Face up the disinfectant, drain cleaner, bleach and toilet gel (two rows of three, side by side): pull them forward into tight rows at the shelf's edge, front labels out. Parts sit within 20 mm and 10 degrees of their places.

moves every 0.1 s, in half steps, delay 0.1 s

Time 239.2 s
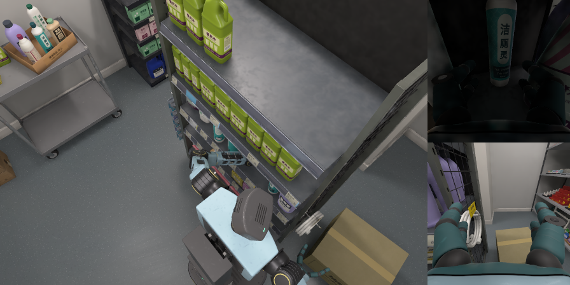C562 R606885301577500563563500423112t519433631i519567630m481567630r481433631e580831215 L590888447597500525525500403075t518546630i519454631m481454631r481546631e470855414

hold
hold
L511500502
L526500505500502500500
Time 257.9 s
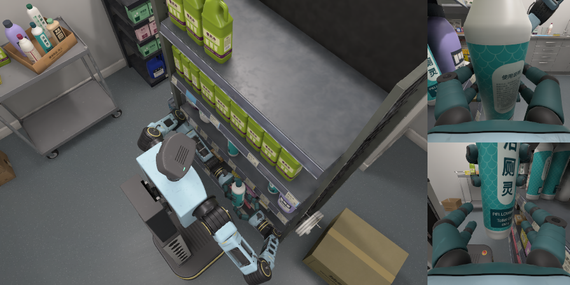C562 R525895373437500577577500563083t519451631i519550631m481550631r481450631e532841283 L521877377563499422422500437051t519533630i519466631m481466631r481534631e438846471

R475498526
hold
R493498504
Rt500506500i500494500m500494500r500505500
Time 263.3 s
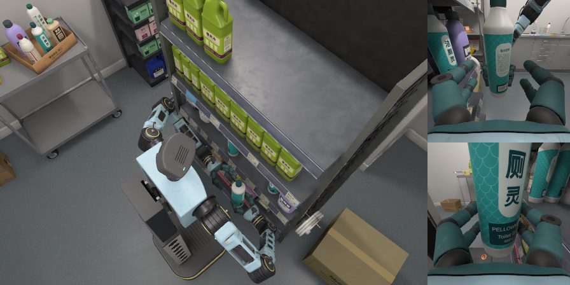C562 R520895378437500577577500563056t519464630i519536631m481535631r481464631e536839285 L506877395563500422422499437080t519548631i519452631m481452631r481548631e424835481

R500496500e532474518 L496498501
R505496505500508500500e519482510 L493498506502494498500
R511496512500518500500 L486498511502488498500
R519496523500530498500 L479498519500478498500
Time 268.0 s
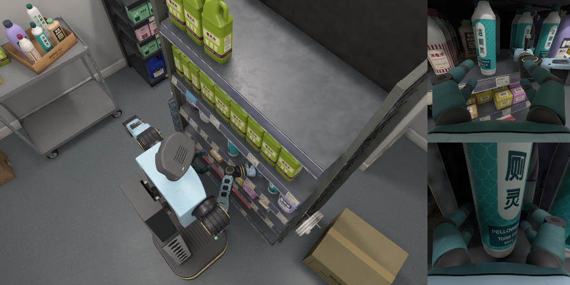C562 R564896425598500521521500402080t519451631i519548631m481548631r481452631e494873343 L478885429595500532532500405080t519548631i519452631m481452631r481548631e385847463

hold
R501500496 L501498496
L503498495
R501502496
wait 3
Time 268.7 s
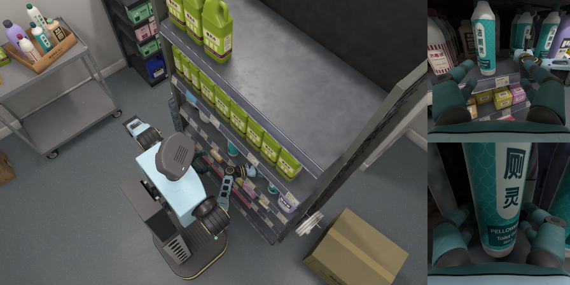C562 R565896425598500521521500402080t519451631i519548631m481548631r481452631e494873342 L479885429595500532532500405080t519548631i519452631m481452631r481548631e385847462

R483498495 L504498511500506500500
R463498489500496500500 L509498525500516498500
R435496481500494500500e474508463 L514500546502526498500
R412494469500492500500 L516500560502534500500t500501500i500499500m500499500r500501500
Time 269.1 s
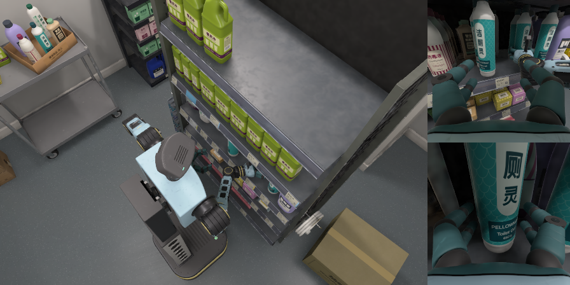C562 R562896424598500522522499402080t519451631i519548631m481548631r481452631e493873342 L480885431596500528528500404080t519548631i519452631m481452631r481548631e385846464

R393478459502490500500 L521502571502540500500
R385460446502490500500 L524504579500544500500
R383446438502490498500 L526508585500546500500
R384442434500492498500 L526510585500546502500
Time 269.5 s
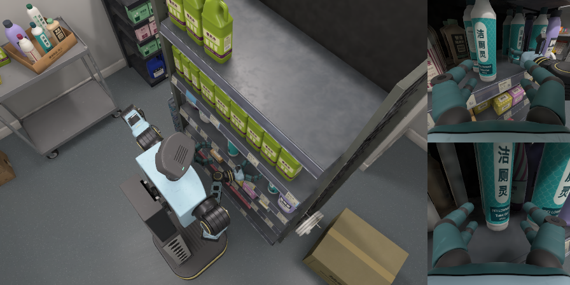C562 R545892418596501527527500404080t519451631i519548631m481548631r481452631e485875331 L484886442600498506506500400082t519549631i519451631m481451631r481549631e384835471

R393454434500494498500e456486417 L526510585500544502500
R404470438502494498500 L525508583501542504500
R420486447 L524506577500540502500
R438494458502496498500 L522502567500534502500
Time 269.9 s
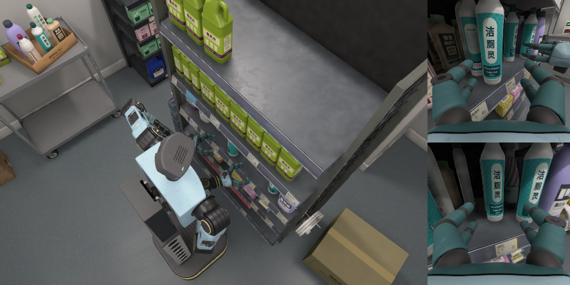C562 R528885409595500532532500405081t519451631i519548631m481548631r481452631e477873317 L488887455598499481481500402082t519549631i519451631m481451631r481549631e386829475

R462498473 L517502552500528502500
L514500538500522502500
L509500523
hold
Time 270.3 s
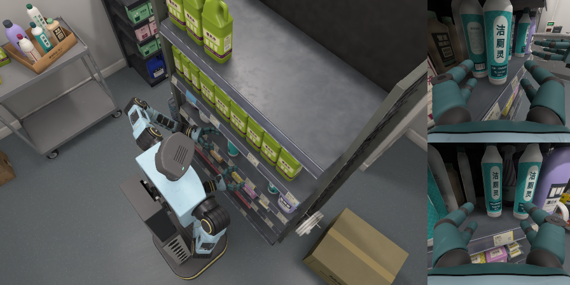C562 R522885405594500533533500406081t519451631i519548631m481548631r481452631e475871311 L490888464594499466466500406082t519549631i519451631m481451631r481549631e390829477

R499500496
hold
hold
hold
L522498489
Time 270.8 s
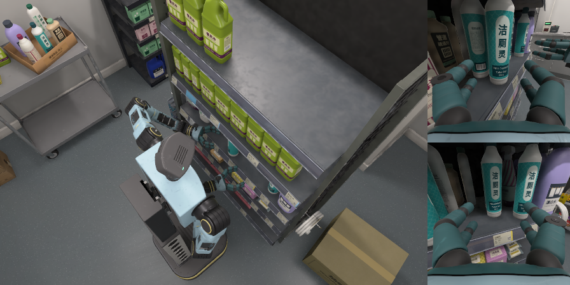C562 R522885405594499533533500406081t519451631i519548631m481548631r481452631e475871311 L491888465593499464464500407082t519549631i519451631m481451631r481549631e391829478

L547498480i500501500m500501500
L577498468t500493500i500511500m500511500r500490500
L594498462t500497500i500503500m500503500r500497500
L598498459500500502500t500490500i500515500m500515500r500486500e558534504
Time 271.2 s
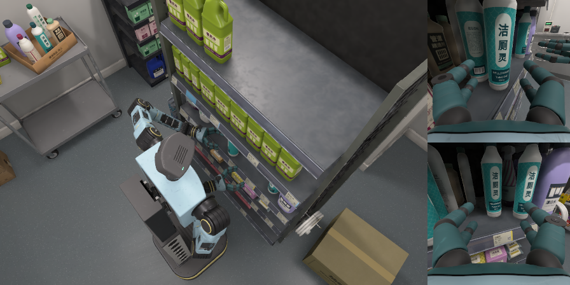C562 R522885405594499533533500406081t519451631i519548631m481548631r481452631e475871311 L498888462593499464464500407075t519546631i519455631m481455631r481545631e394832478

L588498463t500501500i500497500m500497500r500502500
L571498469
L554498477i500493500
L534498485
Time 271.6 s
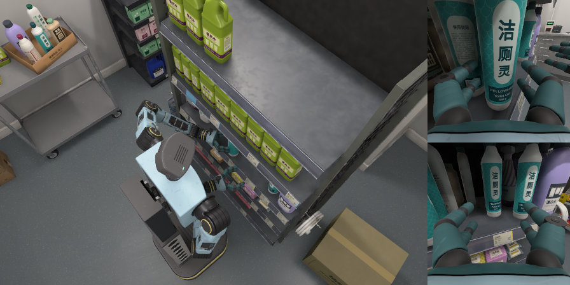C562 R522885405594500533533500406081t519451631i519548631m481548631r481452631e475871311 L512888456593500464464500407073t519545631i519456631m481456631r481544632e403837478

L518498490
hold
L501498496t500495500i500505500m500506500r500495500
Lt500489500i500511500m500512500r500489500
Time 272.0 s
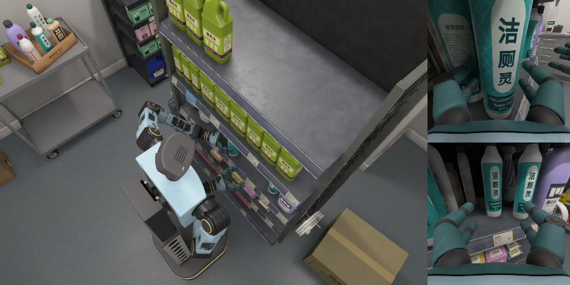C562 R522885405594500533533500406081t519451631i519548631m481548631r481452631e475871311 L516888455593500464464500407075t519546631i519454631m481454631r481546632e406839478

Lt500489500i500511500m500512500
Lt500489500i500511500m500511500r500489500
Lt500496499i500505499m500506499r500495499
Lt500487498i500519497m500520497r500480497
Lt500478495i500533491m500534491r500467491
Lt500476494i500536489m500537489r500464489
hold
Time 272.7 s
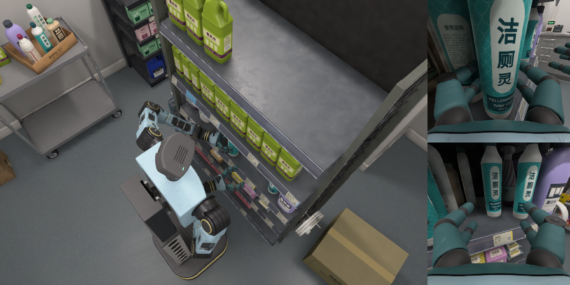C562 R522885405594500533533500406081t519451631i519548631m481548631r481452631e475871311 L516888455593500464464500407056t519536631i519464631m481464631r481536631e406839478

L500494498
L500490498
L500488498
hold
hold
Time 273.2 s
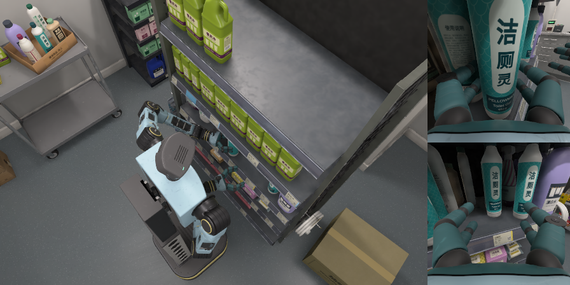C562 R522885405594500533533500406081t519451631i519548631m481548631r481452631e475871311 L516887455593501465465500407056t519536630i519464631m481464631r481536631e405838478

hold
hold
L500496498
R504500491 L503496493500498498500
R510498481 L511496483500492498500
